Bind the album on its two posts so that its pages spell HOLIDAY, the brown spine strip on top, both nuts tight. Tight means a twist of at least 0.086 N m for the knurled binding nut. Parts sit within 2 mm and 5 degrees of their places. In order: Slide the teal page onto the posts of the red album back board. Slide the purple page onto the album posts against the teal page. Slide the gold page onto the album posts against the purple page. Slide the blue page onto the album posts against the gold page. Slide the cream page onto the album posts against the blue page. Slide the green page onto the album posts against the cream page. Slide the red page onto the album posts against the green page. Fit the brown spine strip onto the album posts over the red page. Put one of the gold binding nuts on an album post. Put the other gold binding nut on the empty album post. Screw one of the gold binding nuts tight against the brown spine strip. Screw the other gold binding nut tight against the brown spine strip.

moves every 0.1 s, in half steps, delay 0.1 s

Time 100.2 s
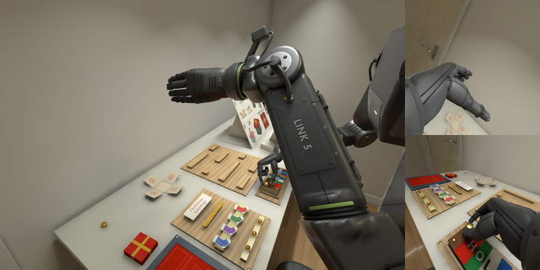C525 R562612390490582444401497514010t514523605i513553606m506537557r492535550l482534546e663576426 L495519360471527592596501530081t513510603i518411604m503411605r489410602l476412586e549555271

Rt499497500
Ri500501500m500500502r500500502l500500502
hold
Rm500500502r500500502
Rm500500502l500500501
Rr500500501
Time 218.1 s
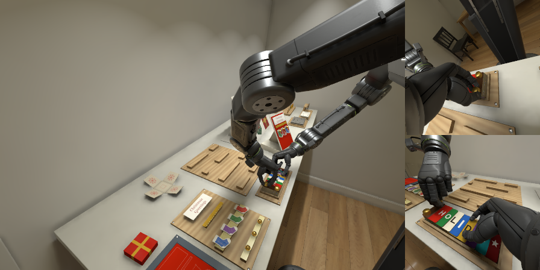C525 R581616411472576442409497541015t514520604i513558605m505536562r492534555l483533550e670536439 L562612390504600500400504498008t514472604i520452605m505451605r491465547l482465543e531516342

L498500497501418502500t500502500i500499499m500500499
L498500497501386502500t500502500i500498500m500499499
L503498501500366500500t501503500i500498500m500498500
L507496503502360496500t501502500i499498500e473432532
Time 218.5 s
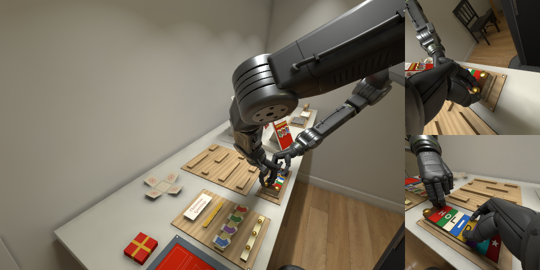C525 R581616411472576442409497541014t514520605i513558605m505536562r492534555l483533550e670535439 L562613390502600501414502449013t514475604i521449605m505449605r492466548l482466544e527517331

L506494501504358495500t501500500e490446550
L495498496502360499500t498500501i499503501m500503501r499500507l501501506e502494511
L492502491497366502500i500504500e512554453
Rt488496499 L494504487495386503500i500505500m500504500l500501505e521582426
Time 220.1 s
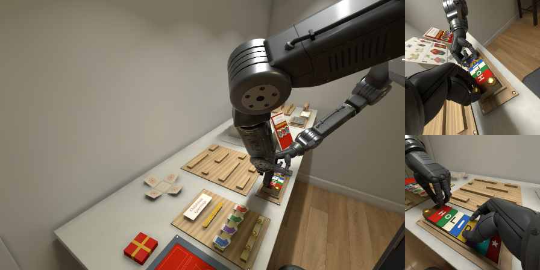C525 R581616411472576442409498541015t514520605i513558605m505536562r492534555l483533550e670535440 L562612390502600504440504420007t514474604i520453605m504454604r492466551l483467546e524511331

L499498498498628501500r500500498l500499498e535534535
L498498497498614501500e541546530
L496498498498588501500e539540527
L496498498498554501500t499492497i499505498m500503498
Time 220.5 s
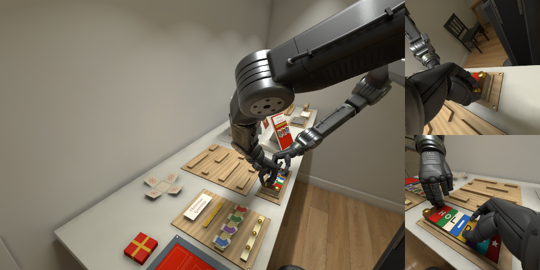C525 R581616411472576442409498541015t514520605i513558605m505536562r492534555l483533550e670535440 L562612390504600501401504484007t513473604i520453605m504454605r492466549l482466544e529515337

L499498498498508501500t500499499i500502499m500502499
L499498498498464501500t500502500i500500499m500500499r500500501l500501501
Rt488495499 L499500498501418502500t500502501i500499500
L498500497501386502500t500503501i499499500m500499500
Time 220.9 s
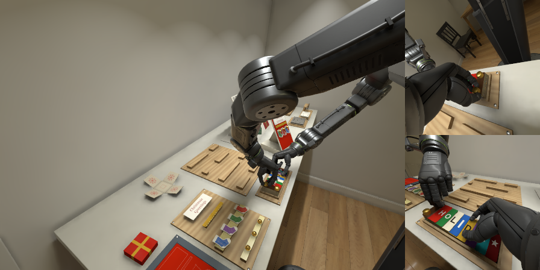C525 R581616411472576442409497541014t514520605i513558605m505536562r492534555l483533550e670536439 L562612390503600500401503484010t513474604i520451605m504452605r492466549l482467544e531518338

L502498499502368499500t500503500i499498500m500498500
L506496501502360496500t500503500i499497500m500497500
L504494502504358495500t500501500e492450546
L496496498502360499500t500499500i500503500m501504500r500500506l500500506e502496511
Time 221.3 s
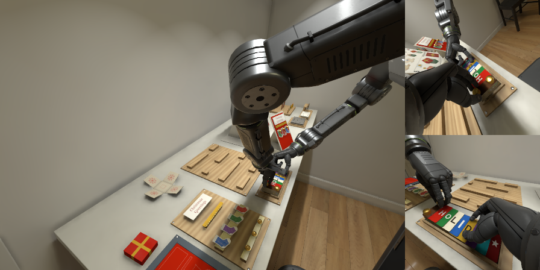C525 R581616411472577442409498541015t514520604i513558605m505536562r492534555l483533550e670536440 L563612391503600503444504417017t513479605i519448605m504449605r492466549l482467544e524512332

L494502492497366502500m501504500e512554453
L496504486495386503500i500505500m501505500e521582426
L498504487495428503500i500505500m500505500e519564442
Rt488496500 L499502491i500505500m500501500
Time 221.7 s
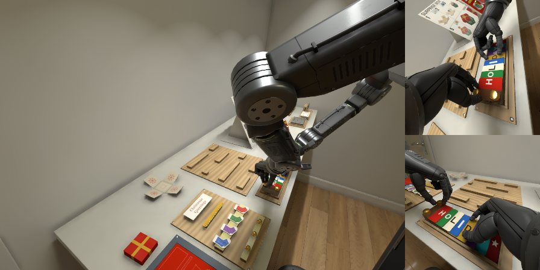C525 R581616411472576442409497541015t514520604i513558605m505536562r492534555l483533550e670536439 L562612390500600504519504402013t513478605i520452605m506453606r492466555l482467550e526516329

Lt500496499i500502499m499503498
Rt488496500 Lt500491498i499504498m499506497r500500499l501500498
Lt501486496i498506497m499508496r500500497
L499500496500504500500t501486496i498507497m500508496
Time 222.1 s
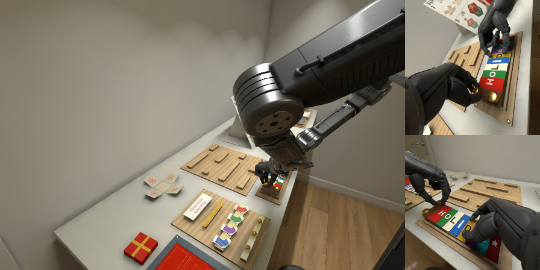C525 R581616411472576442409498541015t514520605i513558605m505536562r492534555l483533550e670536439 L562612390499600503526503404009t513474604i520452605m505453606r492466555l482467549e527520326

L501500497500518500500i498509497m500509496l501500498e495496489
L501500497500540500500r500500498e491494479
L501500497500572500500r500500498l500500498
L501500497502600499500i498508497r500500498l500500498
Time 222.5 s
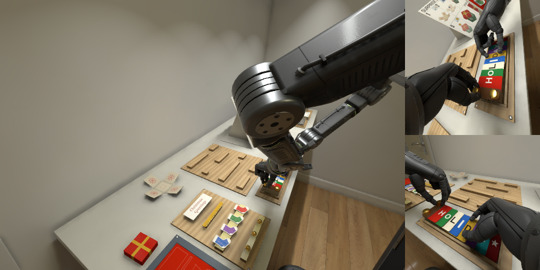C525 R581616411472576442409498541015t514520605i513558605m505536562r492534555l483533550e670536439 L562612390499600503511503401008t513473604i520453606m506454606r492467552l483467547e526520324

L502500499502622499500
L499498498500632500500r500500498l500500498
L499498498500636500500e509468571
L499498498500634500500e523500557
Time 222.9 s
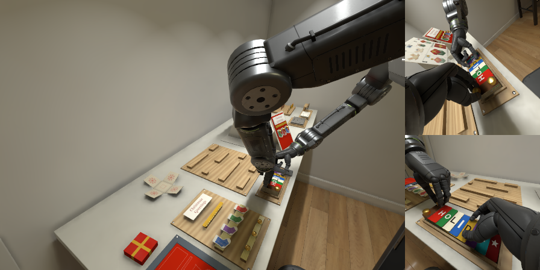C525 R581616411472576442409498541015t514520605i513558605m505536562r492534555l483533550e670535440 L562612390502600504440504420008t514474604i520453605m506454605r492467550l482467545e523512330

L499498498498628501500t499486495m499506496r499499499l500499499e535526542
L498500497497614502500e542540535
Rt488496499 L495500496497588502500e539536530
L496498498498554501500t499491497i499505498m500504498e527526516
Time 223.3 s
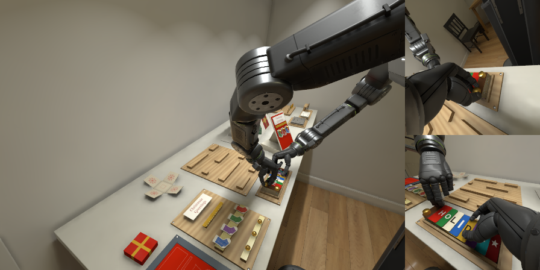C525 R581616411472576442409498541015t514520605i513558605m505536562r492534555l483533550e670535439 L562612390504600501401504484007t514473604i520452605m505454605r491466548l482466544e529514339

L498498497498508501500t500499500i500502500m500502500e506520487
L498500497500464500500t501502501i500501500m500501500e485510459
L498500497501418502500t500503500i500500499m500500499
L498500497501386502500t500503500i499499499m500499499
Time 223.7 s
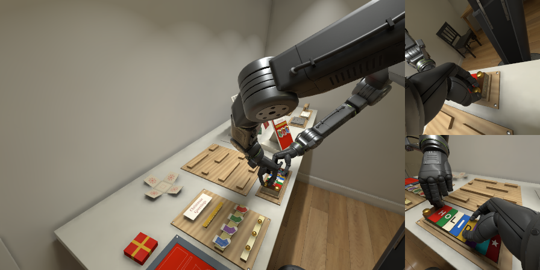C525 R581616411472576442409497541015t514520604i513558605m505536562r492534555l483533550e670536439 L562612390503600500401503484010t514475604i520451606m505452606r491466548l482466544e531518338

L502498499500366500500t500503500i499498499m500499499
L506496501502360496500t500504500i500494500m500494499r500500502l500500501e474436526
L503496501504358495500t499502500i500494500m500492499r500501504l500501503e490450543
L495498496502360499500t499499500i500504500m500504500r500500507l500501506e502498506
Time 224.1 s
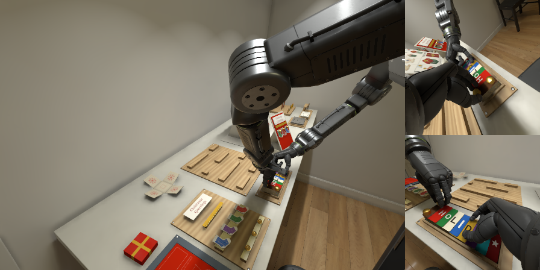C525 R581616411472577442409498541015t514520604i513558605m505536562r492534555l483533550e670536439 L563612391503600503444505417019t514479604i520447605m505448605r491466549l482466544e524511332

L494502492497366502500t499497500i500505500m500504501e513556451
L497504488495386503500i500505500e524584424
L497504488495428503500i500506500m500505500r500500501e523566440
Lt500499500m500506500
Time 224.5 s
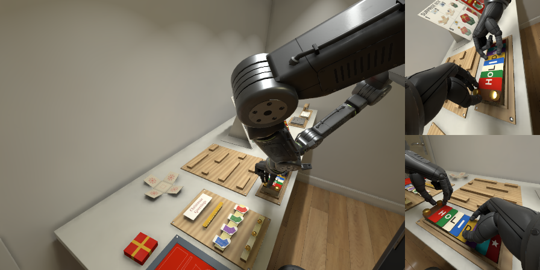C525 R581616411472576442409497541015t514520604i513558605m505536562r492534555l483533550e670536439 L562612390500600504519504402015t513478604i520450605m505451606r491466555l482467550e526517328

Lt500499500i500503500m500501499
L501502497500502500500t500494499i499503498m500502498r500500499
Rt488497500 L499500496500518500500t501489497i498505497m500504496r500500498l501500498e494496492
L499500496500540500500t501485495i498507496m500507496r500500497
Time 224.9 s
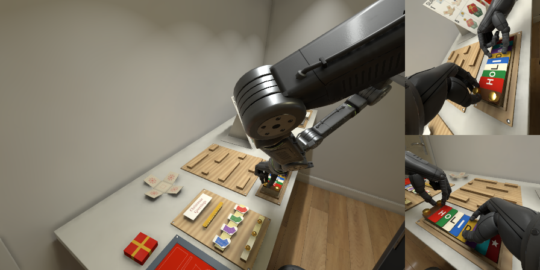C525 R581616411472576442409498541015t514520604i513558605m505536562r492534555l483533550e670536439 L562612390499600503524503403010t513475604i520452606m505452605r491466555l482467550e527521325

L501500497502572499500t501488496
L502498499502600499500i499508497m499507497r500500498l501500498
L500498500500622500500r500500498
L499498498500632500500r500500498l500500498
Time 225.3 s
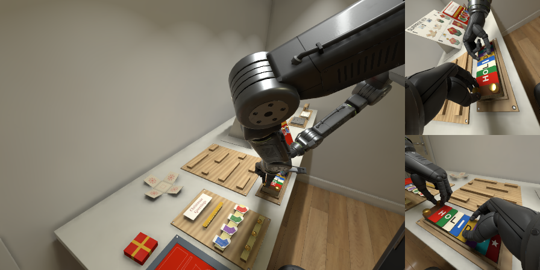C525 R581616411472576442409498541015t514520605i513558605m505536562r492534555l483533550e670535439 L562612390501600504478504403008t513473604i520453605m505453604r492466552l483467547e524516325

L499496498500636500500m500505498r500500498l500500498e508474559
L499496498500634500500e522504548
L499498498498628501500t499488496i498506498r500500498l500499498e534530537
L498498497497614502500e541542533
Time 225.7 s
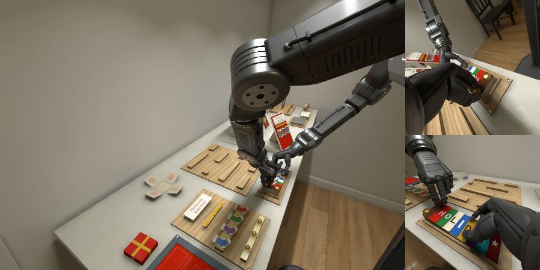C525 R581616411472576442409498541015t514520605i513558605m505536562r492534555l483533550e670535439 L562612390503600503413505451008t514474604i521453605m505454605r492466550l482467545e525511335

L496498498497588502500e539538530
L498498497498554501500t499493498i499505498m500503498
L499498498498508501500t500499500i500502500m500502500
Rt487496499 L498498497500464500500t500501501i500500499m500500499r500500501l500500501
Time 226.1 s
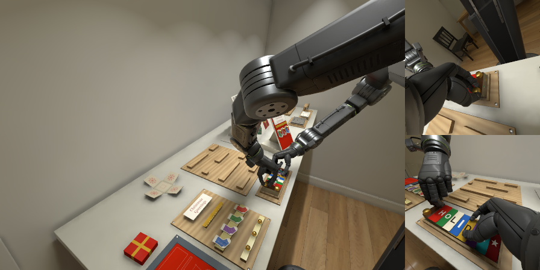C525 R581616411472576442409498541014t514521605i513558605m505536562r492534555l483533550e670536439 L562612390504600500400504498008t514473603i520452605m505453605r492466549l482466544e531518340

L498498497500418500500t500502500i500499500m500499500
L498500497500386500500t500502499i500498499m500499499
Rt487495499 L502498499500366500500t501503500i500498500m500499500
L506496501502360496500i500497500m500499499
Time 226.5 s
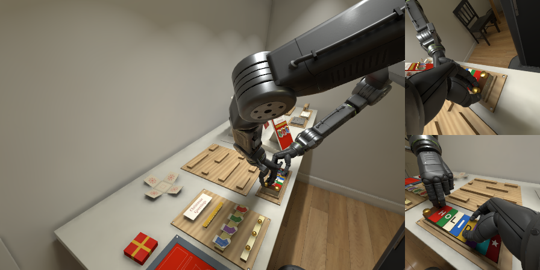C525 R581616411472576442409498541015t514520604i513558605m505536562r492534555l483533550e670536439 L562613390502600501414502449013t514476603i521450605m505450605r492466550l482466545e527516332

L503494501505358497500t501500500m500499499e490454535
L498498497502360499500t498496500i499504500m500504500r500500506l501501505e503504501
L496502493497366502500t498498500m500504501e514560448
L498504489495386503500i499505500l500501504e526586423
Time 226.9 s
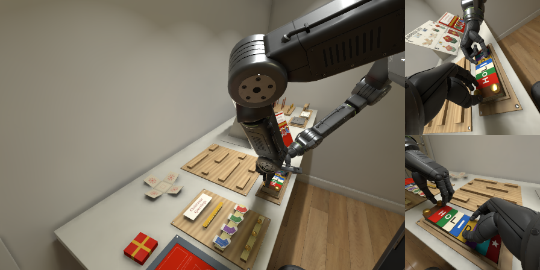C525 R581616411472576442409498541015t514520604i513558605m505536562r492534555l483533550e670536439 L563612391502600505485505401016t513479604i520450605m505451605r492467553l482467547e524509334

L498502489497430502500t500499500i500505500m500505500e523566440
Rt488496500 L499502491498468501500i500505500m500501499
L499502496t501496499i499502499m500504498
Lt501490498i498505498m499506497r500500498l500499499
